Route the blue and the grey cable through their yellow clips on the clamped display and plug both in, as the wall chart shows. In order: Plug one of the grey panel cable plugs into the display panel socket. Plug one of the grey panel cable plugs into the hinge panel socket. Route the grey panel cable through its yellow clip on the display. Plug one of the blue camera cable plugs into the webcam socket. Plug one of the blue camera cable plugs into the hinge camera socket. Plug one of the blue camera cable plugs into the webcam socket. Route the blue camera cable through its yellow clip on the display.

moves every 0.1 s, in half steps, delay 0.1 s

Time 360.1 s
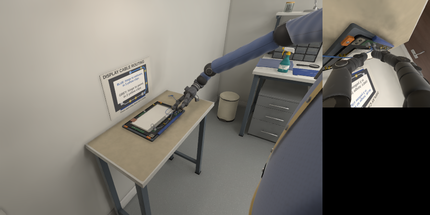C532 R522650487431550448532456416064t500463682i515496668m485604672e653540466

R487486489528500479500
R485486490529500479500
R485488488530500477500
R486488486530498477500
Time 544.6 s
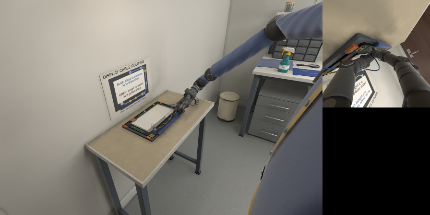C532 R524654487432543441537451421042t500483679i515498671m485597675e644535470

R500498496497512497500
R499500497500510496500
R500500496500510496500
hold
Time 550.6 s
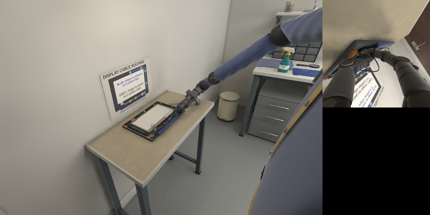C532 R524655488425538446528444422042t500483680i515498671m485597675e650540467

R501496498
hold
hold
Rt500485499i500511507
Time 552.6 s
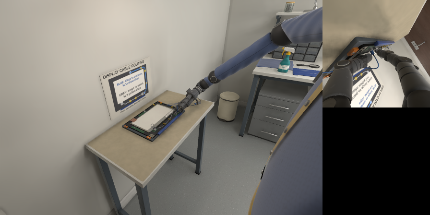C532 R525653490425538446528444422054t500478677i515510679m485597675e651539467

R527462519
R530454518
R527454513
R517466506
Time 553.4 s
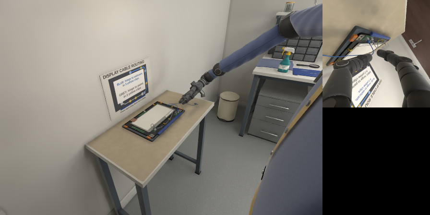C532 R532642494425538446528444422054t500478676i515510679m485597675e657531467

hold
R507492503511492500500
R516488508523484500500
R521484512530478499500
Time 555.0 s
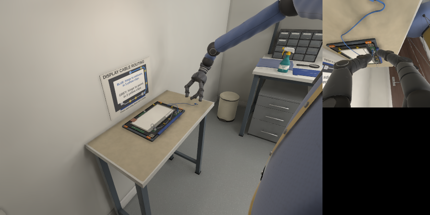C532 R546639503451574454566497425054t500478676i515510679m485597675e652507470

R515506506530480499500e505502498
R515504506530480499500e510506497
R516504508530480499500e511506498
R515508506529478498500e509512499
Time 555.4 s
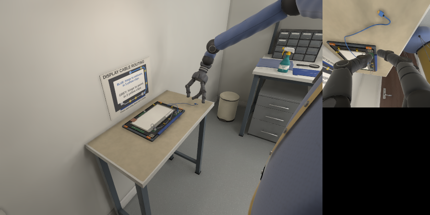C532 R549641505457583464577512437054t500478676i515510679m485597675e655507469

R515510506531478497500e516516498
R514504508530480499500e521512495
R517504506529480498500e520518493
R518506505529480498500e524522494
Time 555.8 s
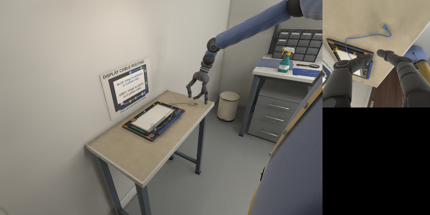C532 R553643508463590476585523453054t500478676i515510679m485597675e660508468

R517508506530480499500e521510491
R517508506530480499500e518502492
R514506508530480501500
R517508506530480501500
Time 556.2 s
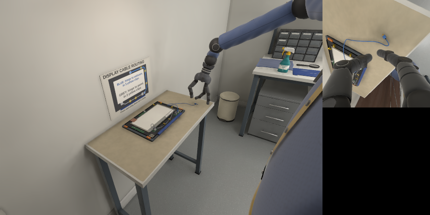C532 R556646510466594490591530473054t500478676i515510679m485597675e665510466

R518506505530480499500e528514489
R518506505530480499500e531520486
R518506505528482500500
R509502504517488500500
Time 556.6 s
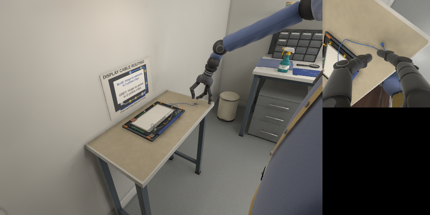C532 R560648512467594505594533494054t500478676i515510679m485597675e672512463

hold
hold
hold
Rt500484501i500492495m500492503
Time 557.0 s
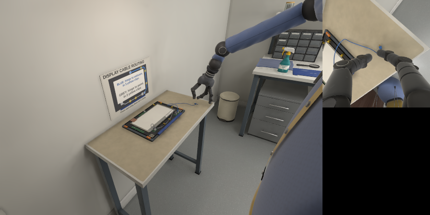C532 R561649513467594510594533501054t500478676i515510679m485597675e674513462

Rt500474502i500490494m500492502
Rt500471503i500491494m500477508
Rt500471500i500493494m500476507
Rt500473498i500495494m500476506
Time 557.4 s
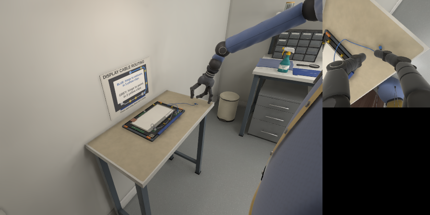C532 R562649513467594510594533501067t500456679i515502673m485587679e674513462

Rt500480497i500496495m500476504
Rm500476502
Rm500476501
Rt500498500m500476499
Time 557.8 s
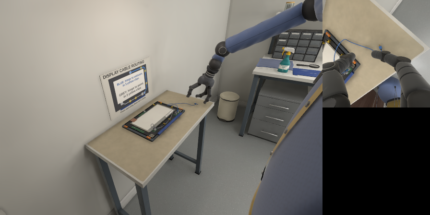C532 R561649513467594510594533501075t500429676i515496667m485557685e674513462

Rm500476497
Rm500477496
Rm500477495
Rm500498497
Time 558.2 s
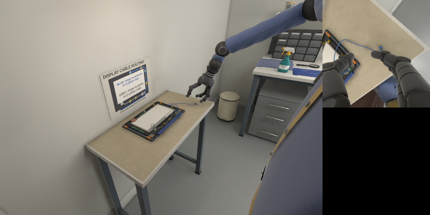C532 R561649513467594510594533501063t500427676i515496667m485528683e674513462

Rm500482493
Rm500484493
Rm500482492
Rm500489493
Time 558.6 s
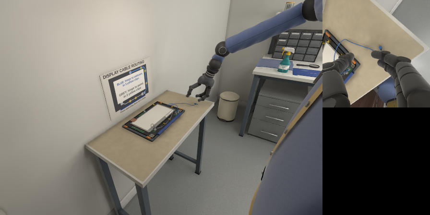C532 R561649513467594510594533501052t500427676i515496667m485506676e674513462

Rm500493494
Rm500495495
hold
hold
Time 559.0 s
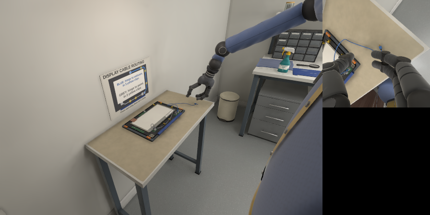C532 R561649513467594510594533501047t500427676i515496667m485497668e674513462

hold
R514508491502490501500
R527520485502480501500
R537528482500476500500
R532524484500478500500
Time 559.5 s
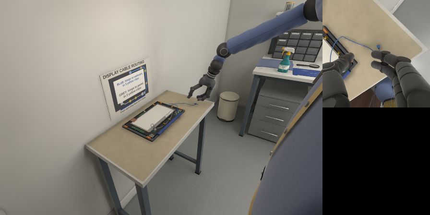C532 R564651512466594509594533508047t500427676i515496667m485497667e676513462

R521516491500486500500
R508504495
hold
hold
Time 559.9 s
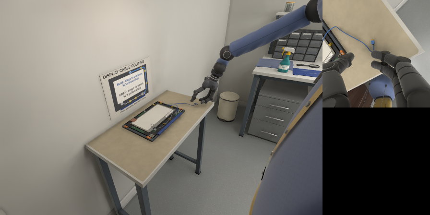C532 R568655510465594505593534518047t500427676i515496667m485497667e678514461

hold
Rt500497502
hold
Rt500496501
Rt500493500
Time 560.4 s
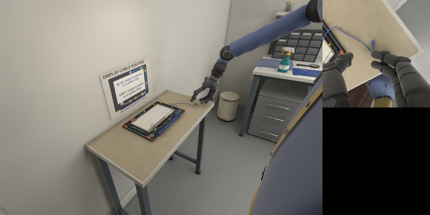C532 R569655510465594505593534517050t500424678i515496667m485497667e678514461

Rt500492499
Rt500492499
Rt500492499
Rt500492499
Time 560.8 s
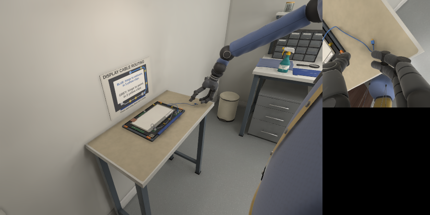C532 R569655510465594505593533517060t500414677i515496667m485497667e678514461

Rt500495499
hold
hold
R491506507500488500500
R481514516501476498500
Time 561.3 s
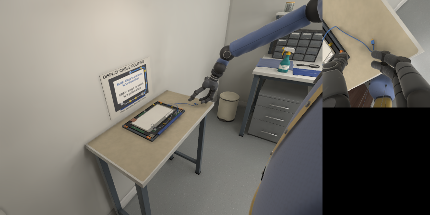C532 R569655510465594505593533518065t500409676i515496667m485497667e678514461

R473518520501472498500
R475516520501474498500
R479516515501476498500
R484514513501480498500e455520517
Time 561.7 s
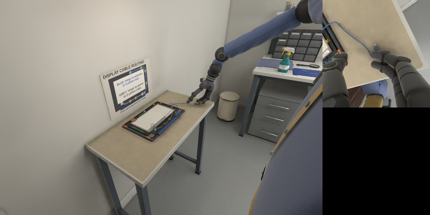C532 R564659514466594498588533534065t500409676i515496667m485497667e668515465

R488512508501484498500e466522510
R492512505501488498500
R495510502
R498508499
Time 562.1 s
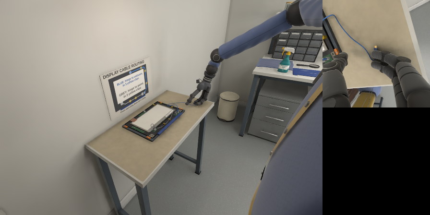C532 R561663517468594494584532545065t500409676i515496667m485496667e661518467

Ri500501501
Ri500503503
Ri500505506
Ri500507507
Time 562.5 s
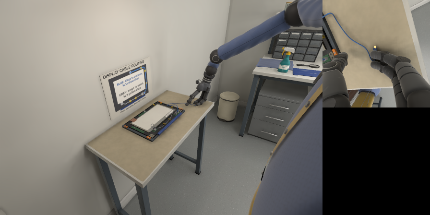C532 R561664517468594494584531545063t500409676i515494665m485496667e660518467

Ri500509507
Ri500511507
Ri500513507
Ri500515507
R501498498i500516506
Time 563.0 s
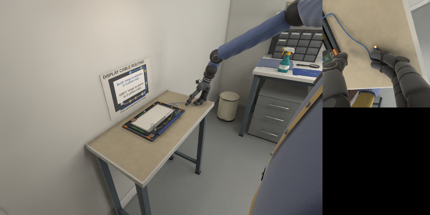C532 R561663517468594494583531545063t500409676i515495667m485496667e660518467

R501490498
R501484498
R501478498i500509504
R496480505500496500500i500498500
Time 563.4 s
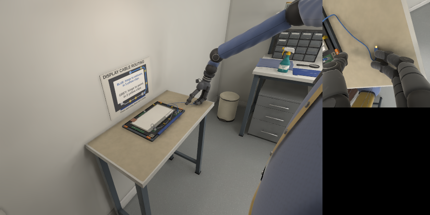C532 R561661517468594494583531545069t500409676i515506671m485496667e661518467

R487486516500488500500i500490496
R485494516500488500500i500489495
R491500507i500492496
R500500500501498498500
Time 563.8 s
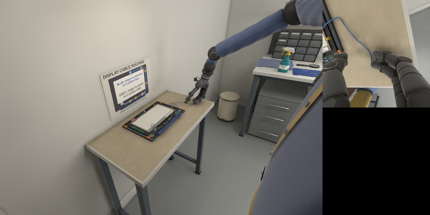C532 R559660520468594492580532550066t500409676i515499668m485496667e658517468

hold
hold
hold
hold
R498500493500502500500
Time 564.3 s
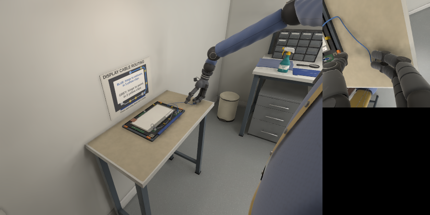C532 R559660520469595492580531551065t500409676i515497667m485496667e657517469

R497502490500504500500
R499506491
R500508496
R499508497
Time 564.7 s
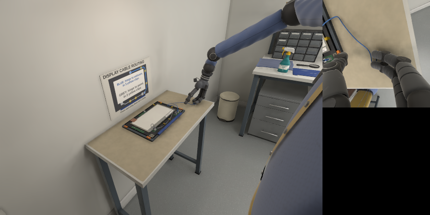C532 R559661519469595492581531549065t500409676i515497667m485496667e657517468

R499508497
R501506498
R501506498
R500506496i500502503
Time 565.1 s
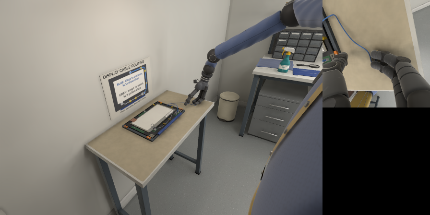C532 R559663520468595492581531549063t500409676i515494666m485495666e656519469

Ri500504505
R500504496i500507507
R500504496500500500500i500510508
Ri500514508
Ri500517509
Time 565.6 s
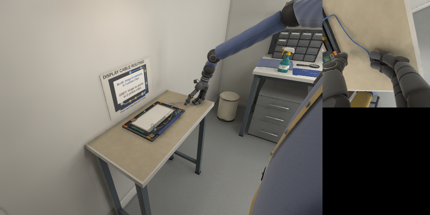C532 R559664520468594493581531549062t500409676i515493666m485495666e656519469

R501506496i500518509
Ri500518508
Ri500518508
R503506499i500518508
R503502499i500518509
hold
